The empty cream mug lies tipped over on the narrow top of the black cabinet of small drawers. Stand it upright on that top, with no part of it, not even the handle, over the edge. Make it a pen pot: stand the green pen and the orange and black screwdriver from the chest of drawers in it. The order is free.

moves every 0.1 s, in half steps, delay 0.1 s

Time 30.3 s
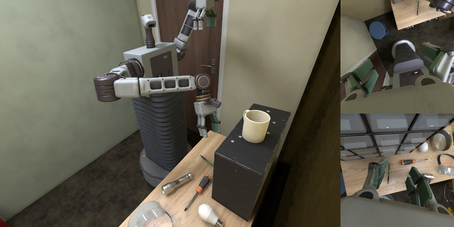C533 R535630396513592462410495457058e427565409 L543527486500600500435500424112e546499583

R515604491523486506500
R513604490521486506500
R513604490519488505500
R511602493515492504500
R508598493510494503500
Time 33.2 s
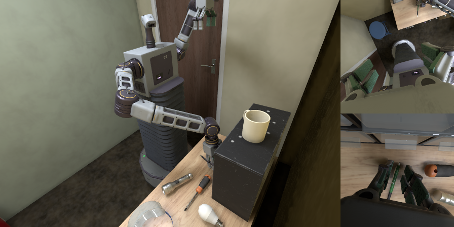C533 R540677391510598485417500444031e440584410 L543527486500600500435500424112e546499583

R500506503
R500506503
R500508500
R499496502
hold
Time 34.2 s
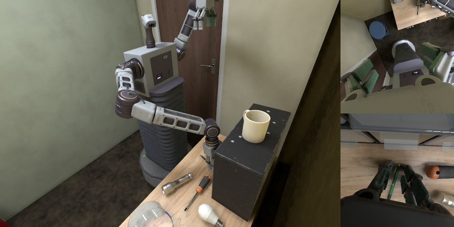C533 R541679391510598485418500443031e441585410 L543527486500600500435500424112e546499583

hold
R499494502500500500469
hold
hold
hold
hold
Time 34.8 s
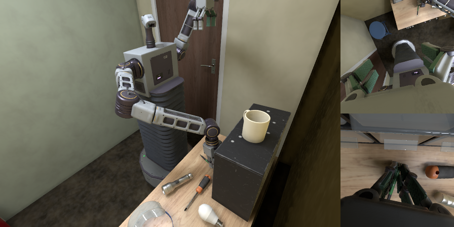C533 R540678390510598485418500443011e441585410 L543527486500600500435500424112e546499583

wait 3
R497470507498500499500
R492442509497500497500
R491414511494498495500
R491398511491498492500
R495386506488498490500
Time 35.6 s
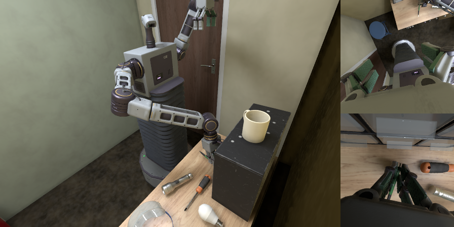C533 R539668392513598483418501443011e436580409 L543527486500600500435500424112e546499583

R500386503484496487500
R502388501483496486500e467462499
R503388500481496485500e466462501
R504386501483496483500e468466502
R504386501483496483500
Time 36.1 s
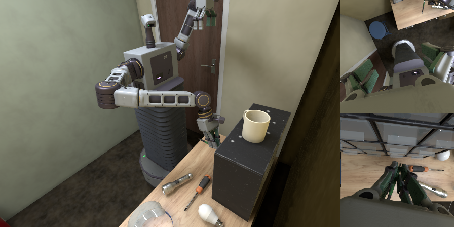C533 R539638392526592469420502440011e424569408 L543527486500600500435500424112e547499583

R503384500481496485500
R503386500480496484500
R503386500480496484500
R503388500481496485500
R504386501481494485500e482474506
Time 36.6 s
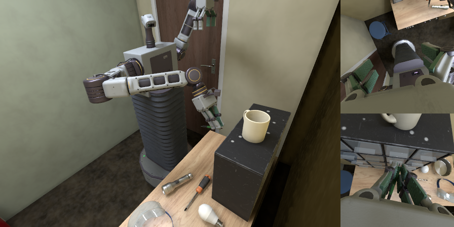C533 R540608391541580456423504436011e415563409 L543527486500600500435500424112e547499583

R504386501481494482500e484474507
R506386499479496481500e487476507
R511388493478496482500
R520390485478494482500
R529394477476494478500
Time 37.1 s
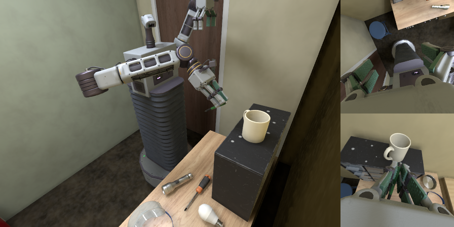C533 R541578390554563445427504432011e410556411 L543527486500600500435500424112e547499583

R543404465475494477500
R555416454475494477500
R566436443475494477500
R574456436475494477500
R577476433478496480500e557506497
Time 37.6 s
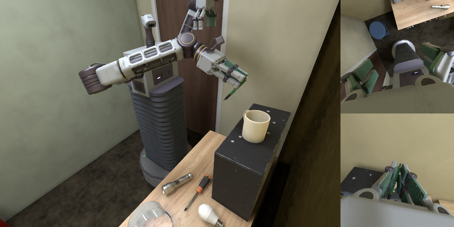C533 R554554379568538437431502427011e416554411 L543527486500600500435500424112e547499583

R575488435480496484500e560506499
R560498448483496486500
R542502464490498490500
R521502483494498495500
hold
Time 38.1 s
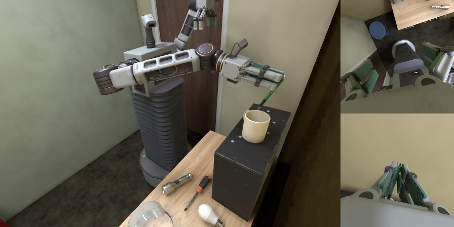C533 R572551363574518435434500425011e429556411 L543527486500600500435500424112e546499583

hold
hold
hold
hold
hold
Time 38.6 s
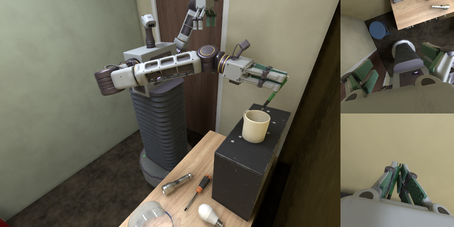C533 R573551362574517435434500424011e430556411 L543527486500600500435500424112e546499583

R500498503
hold
hold
hold
R497516507
R492536509
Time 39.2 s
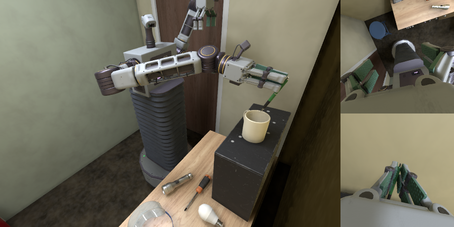C533 R573552362574517435434500425011e430557410 L543527486500600500435500424112e546499583

R490552510501502498500
R488558511
R488560511
R488556511
R491548511
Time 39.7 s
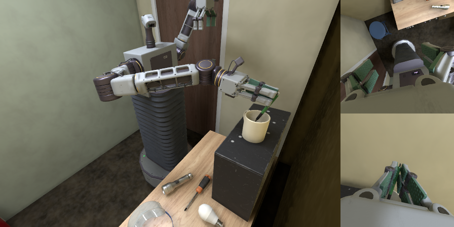C533 R570566364574517435434501425011e427563409 L543527486500600500435500424112e547499583

R492538509
R495530509
R497524507
R498512506
hold
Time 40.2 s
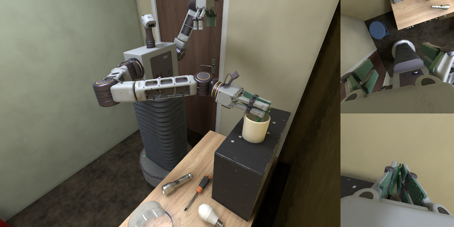C533 R569577365574517435434501425011e424568408 L543527486500600500435500424112e547499583

hold
hold
hold
R499494504
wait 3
R499496504500500500514
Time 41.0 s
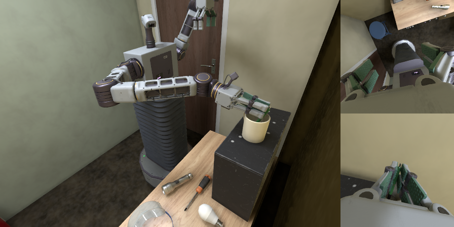C533 R568577365574517435434501425011e424568408 L543527486500600500435500424112e547499583

hold
hold
hold
hold
hold
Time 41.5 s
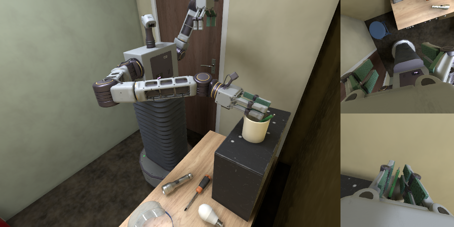C533 R568577365574517435434501425025e424568408 L543527486500600500435500424112e547499583

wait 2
R481490521e489490501
R459482539503502500500
R436478554508506499500
R426482564511510499523
R428504558518516499500
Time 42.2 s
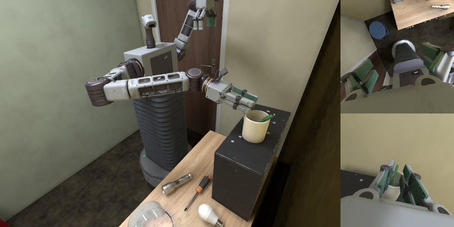C533 R558575374572519434432504427025e417566409 L543527486500600500435500424112e546500583

R439530541526520500500
R452546525530524501500
R458554517531524499500
R460556514531524499500
R459556513530524501500
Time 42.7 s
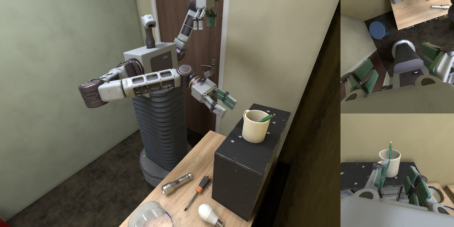C533 R543585382559536428420521444048e409568409 L543527486500600500435500424112e547500583

R459552516530524501500
R458554517531524499500e503504500
R461554517530526498500e498502499
R462554516528524500500
R463556514530524501500
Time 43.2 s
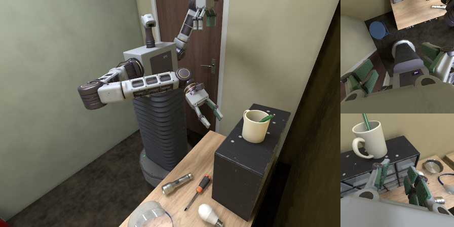C533 R532601385543556429410534472048e408570409 L543527486500600500435500424112e547499583

R464552510530524501500
R467552506531524499500
R469554503530524498500
R473552499528524500500
R477552494528522500500
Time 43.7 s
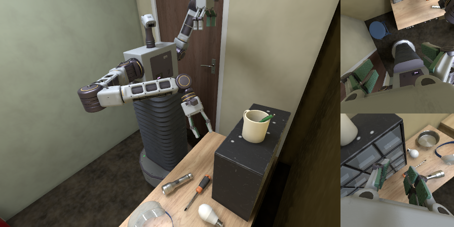C533 R523617386529574440408538502048e406573409 L543527486500600500435500424112e547499583

R483550489530522498500
R487552484531524499500
R493550477528524500500
R495552471528522500500
R498550465530522498500
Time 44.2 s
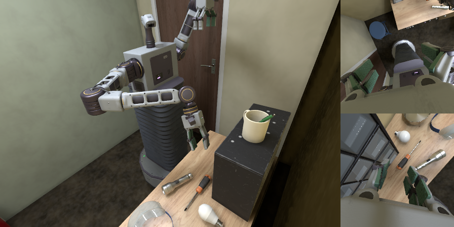C533 R520632381518589458412533533048e408577409 L543527486500600500435500424112e547499583

R500552464530524498500e529508495
R502562466528524497500
R502574468527522499500
R503586477524518499500
R504592485520516498500
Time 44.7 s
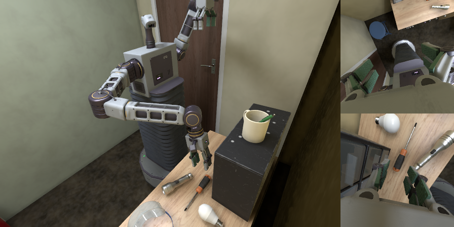C533 R520650371512597481422521558048e415581408 L543527486500600500435500424112e547500583

R502578494514512498500
R503554500507506498500
R503526503501502498500
hold
hold
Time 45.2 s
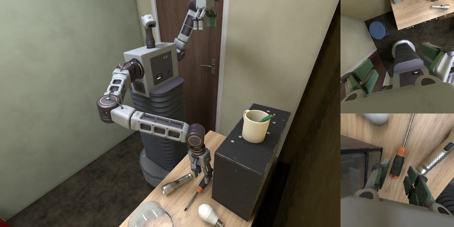C533 R521667369512599489427516566048e421588408 L543527486500600500435500424112e547500583

hold
R500510503500500500497
R504526501502500501500
R504534501
R504532501
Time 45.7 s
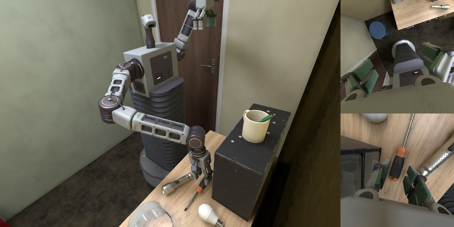C533 R522671369511599490426515566045e422589408 L543527486500600500435500424112e547500583

R503528500
R503524500
R502512501
hold
hold
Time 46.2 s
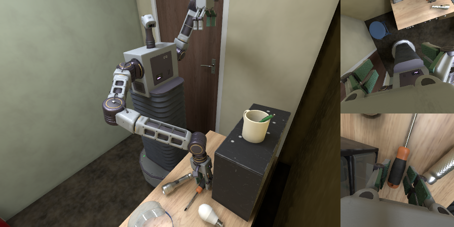C533 R523677368511599490426515566045e425592409 L543527486500600500435500424112e547500583

R500496503500500500460
R500496503500500500460
R499496504500500500460
R497496503500500500490
R499496502500500500490
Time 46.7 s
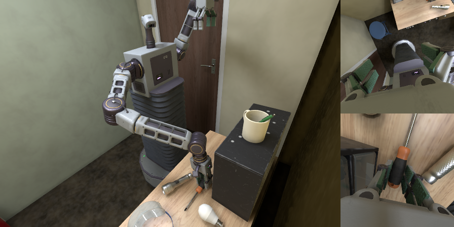C533 R523677368511599490426515566033e425592409 L543527486500600500435500424112e547500583

R499496502500500500490
hold
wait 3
R497470507498502499500
R494440511501502496500
R494410513503500493500
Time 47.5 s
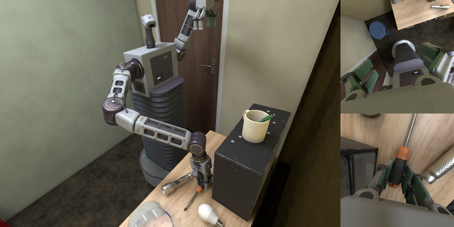C533 R522676369512599490427515566033e423592409 L543527486500600500435500424112e547500583

R495394516508500491500
R502384517511500486500e470466499
R507384516515500481500e472468500
R513384516515500478500
R515386517515500478500
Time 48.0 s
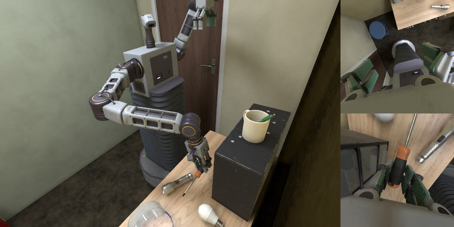C533 R522649372523597497429519568033e413583408 L543527486500600500435500424112e547499583

R513384516516502477500
R512384517516502477500
R512384517513500477500
R515382517513500477500
R513384516516500477500
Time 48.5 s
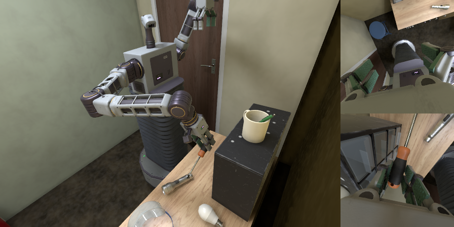C533 R525619376543590510434524572033e407579409 L543527486500600500435500424112e547500583

R513384516516500477500e499482502
R513386516515502478500e506480499
R513384516513502477500e506482499
R513386518514500476500e508484499
R515384517514500476500e514486498
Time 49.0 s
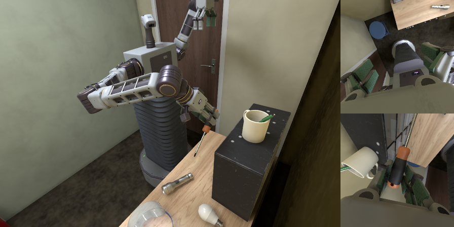C533 R529588379561577521440526576033e406574409 L543527486500600500435500424112e547499583

R517388517516500477500e520486498
R524386514516502474500e527486496
R534388512517502473500
R544396509517502473500
R563406505518502471500
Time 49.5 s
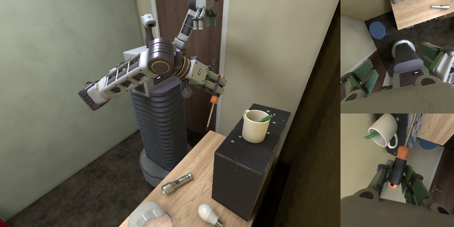C533 R535558383576556531447527580033e411570409 L543527486500600500435500424112e547499583

R580420500519502469500
R593446493518502471500
R598470486516502474500
R584490488512502479500
R560502492507504485500
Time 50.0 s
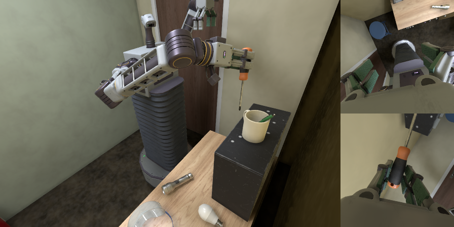C533 R557540381587529538454525585033e431569408 L543527486500600500435500424112e547499583

R530502498
hold
hold
hold
hold
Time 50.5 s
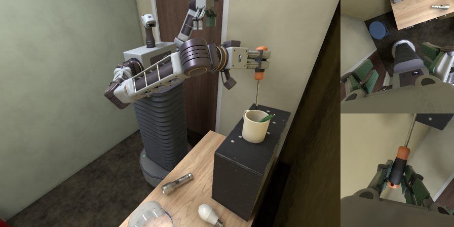C533 R565541380590522538457526587033e437571409 L543527486500600500435500424112e547499583

hold
hold
R499496504
R499496504
hold
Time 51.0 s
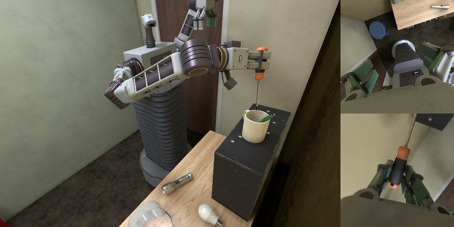C533 R565541379590523538457526587033e437571409 L543527486500600500435500424112e547499583

hold
hold
R498516499
R495536491
R491552485503498500500
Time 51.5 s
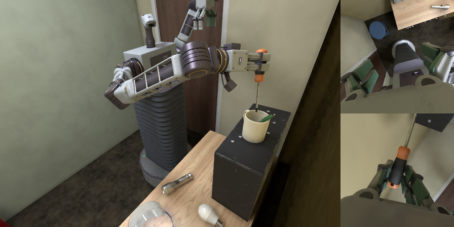C533 R565544379590523538457526587033e437572409 L543527486500600500435500424112e547499583

R491558482
R493560484
R494558485
R496552492494500501500e500516500
R497544500490500502500e497510500
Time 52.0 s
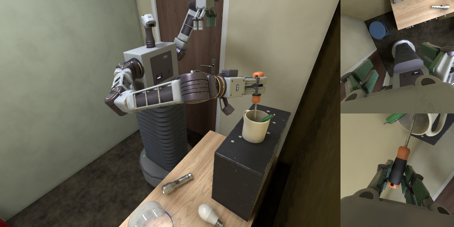C533 R563561373589522539456525586033e435579409 L543527486500600500435500424112e547499583

R498534509490500502500e498508499
R500526513487500503500
R502520517486500504500
R502508520486500504500
R502506520487500503500
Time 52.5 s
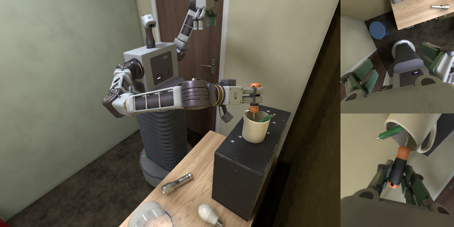C533 R564569375589529536456533583033e431581408 L543527486500600500435500424112e547499583

R502504517489500501500
R501502511
hold
hold
R499498504500500500539
hold
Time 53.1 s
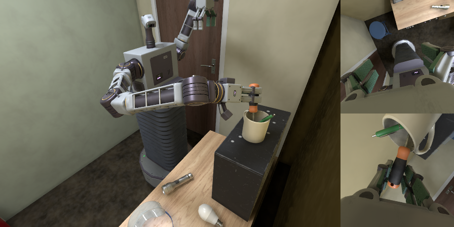C533 R564570377589532534455538581033e429581408 L543527486500600500435500424112e547499583

hold
hold
hold
hold
R490490500
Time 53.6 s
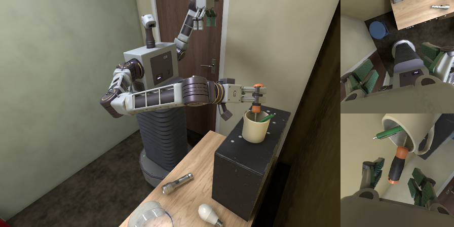C533 R564571377589532534455538581072e429581408 L543527486500600500435500424112e547499583

R472482493
R452472487
R434464480
R426458477
R425458475
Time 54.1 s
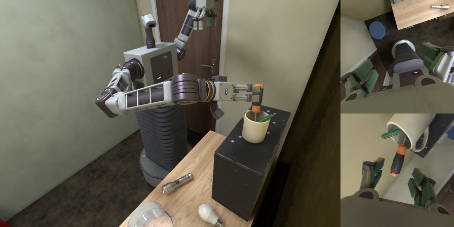C533 R554566374589532534456538581072e423580408 L543527486500600500435500424112e547499583

R426458477
R428460478
R437464480
R450472486
R468482492
